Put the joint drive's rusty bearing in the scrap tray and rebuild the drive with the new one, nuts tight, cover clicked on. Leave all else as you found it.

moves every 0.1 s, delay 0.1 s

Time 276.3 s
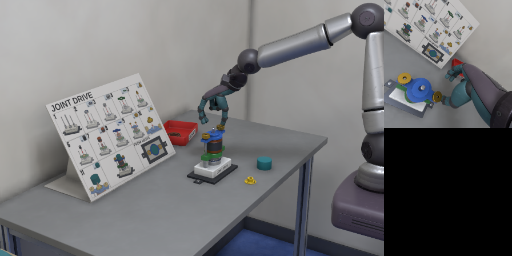C520 R517649670500600500416500554049t509517624i524581625m506581625r490540566l479539560e621564635

R493499484t505492500
R488499487t507497500
R484499492t509500501
R483499496t510505501e488506510
R484496497t511510501
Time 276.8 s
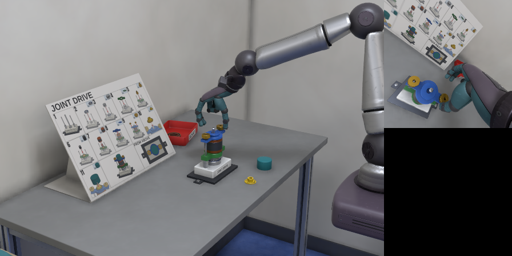C520 R514649665501600500416500554066t510500624i524581625m506581625r490540566l479539560e619563634

R487494497t507515500
R496490497500498500500t503515500
R506489497500495500500t498505500
R520490497500487500500t496500500
R531495497500480500500
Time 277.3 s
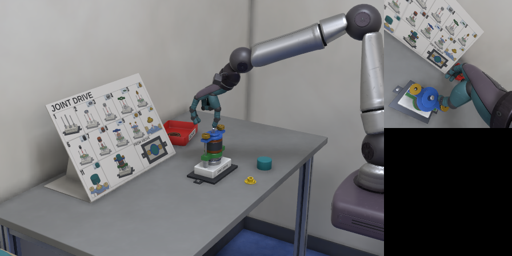C520 R511646664501600500414501552051t518515624i524581625m506581625r490540566l479539560e617564636

R533498497500477500500t498498500
R528501497500476501500
R517503498499472501500
R509507499499467500500e523533558
R504507501499467500500e516540562
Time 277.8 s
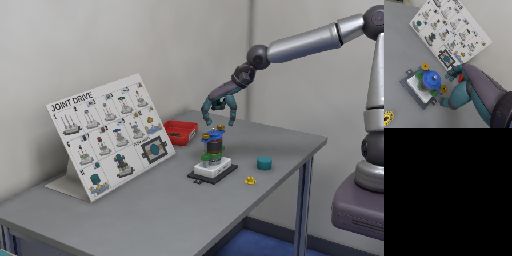C520 R522646663500600500402500520053t516513624i524581625m506581625r490540566l479539560e631566641

R502507501500471500500
R501504500500481501500
R501502499500490500500
hold
R501500500500499500500
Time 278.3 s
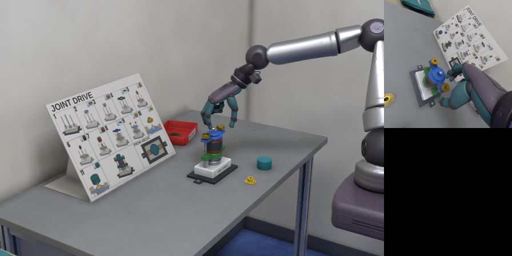C520 R522648663500600500401500488053t516513624i524581625m506581625r490540566l479539560e635578659

hold
hold
R501499499
hold
hold
R501500498
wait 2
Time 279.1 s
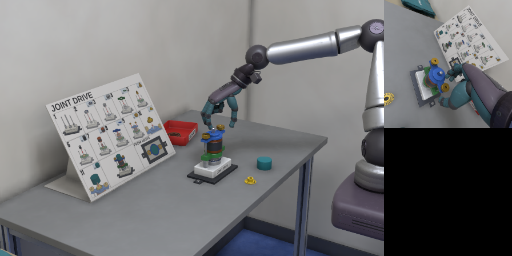C520 R522649663500600500401500488053t516513624i524581625m506581625r490540566l479539560e635579660

hold
Rt499506500i500494500m500494500
R500500500t499512500i500488500m500488500
Rt500512500i500488500m500489500
Rt500511500i500487500m500488500
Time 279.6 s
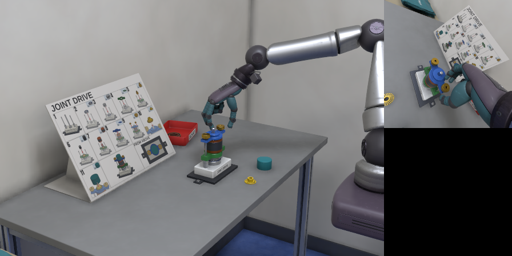C520 R522649663500600500401500488038t515521624i524573626m506573625r490540566l479539560e635579660

Rt500510500i500488500m500488500
Rt500509500i500494500m500495500
Rt500498500i500495500m500498500
Rt501507497i499496498m500497498r500500499l500501499
Rt502516495i498492497m500492497r500500497l500500498
R502500499500503500500m500493497l501500497
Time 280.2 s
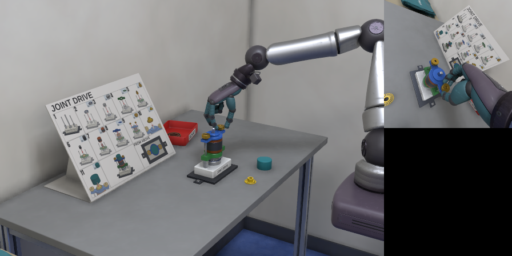C520 R522649663500600500401500488019t515528624i524562626m506563625r490540565l479539559e635579660

R501499499500515500500i499492497m500493497r500500497l501500497
R501500499500530500500r500500497
R501500499500541499500r500500497l500500497
R501500499500546500500i498492498r500500497
R501500499500548500500t503517495i498492498m499491497r500500497l500500498
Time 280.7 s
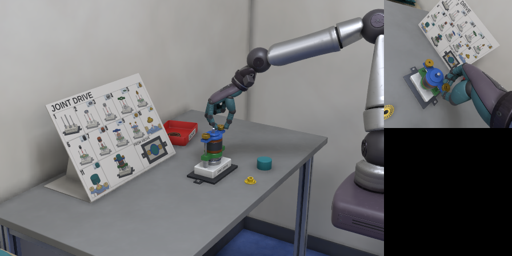C520 R522649663501600500402501520017t514530624i524561625m507563625r490540561l479539555e632570648

R502499499501548500500t504520493i498491497m499490496r500501497l500501498e472477436
R502499500501548500500t505522493i498490497m499489496
R502499500501549501500m500488495l500501498
R502499501501549501500r500501499l500501499
R502499500501547500500t505520493i498489496l500501499
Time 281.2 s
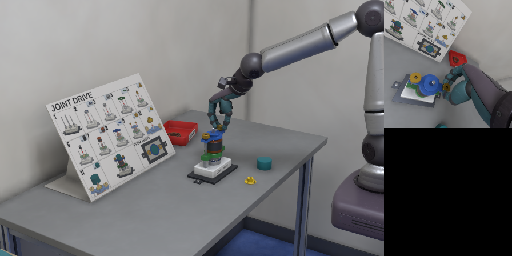C520 R522649662500600499436501577017t514531624i524561625m506563625r490541557l479540552e621560624

R502499500501539500500
R502499500501529499500r499501499l500501499
R502499500501521499500
R502499500500517499500e486505508
R502499500500516499500
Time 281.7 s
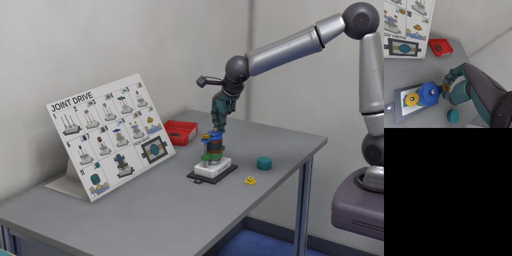C520 R522649663500600500478500598017t515531624i525561625m507563625r490542556l478542551e612561623

R502499500500515499500
R502499499500511499500
hold
hold
R503499500500501500500
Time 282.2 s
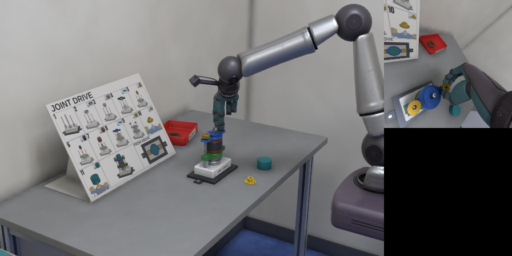C520 R522649663500600500494500600016t515531624i525561625m507564625r490542556l478542551e608563625

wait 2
Rt505520493m498486494r500501500
Rt503510497i499495498m499493497
Rt499500500i500500501m501500500r500499500
R503498500499488499500t500498500i500502500m501502500r500499500
R502499500499466499500t500496500i500504500m500504500
R502499500499448500500t500491500i500511499m500509500r500499502l500499501
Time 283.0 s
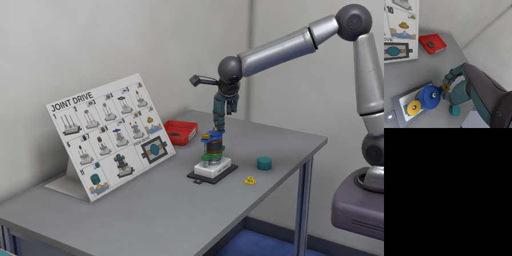C520 R522649663500600500493500600020t514529624i525563626m508565626r490542556l478542551e608563625

R502499500500441500500t500491500i500511499m499508500r500499506l501498505
R502499499500442501500t501495500i499507500m499505500l500499504e533496503
R501500500500444501500i499501500l501498504
R500500501500446501500m500499499r500500502l501499504
R500500501500445501500r500500502l501499504e531520561
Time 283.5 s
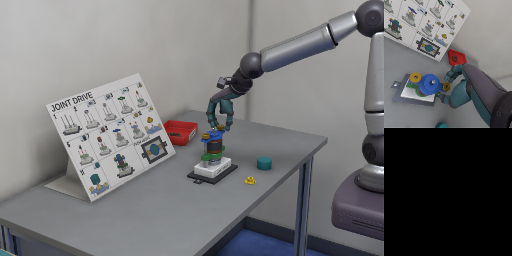C520 R522649662502600499427502568038t515521624i524574625m506574626r490541562l478540555e621560624

R500498501500441502500m500499500r500500502
R501496501500439502500r500500502
R502495503500454503500r500500502l500500501
R501495502499473503500
hold
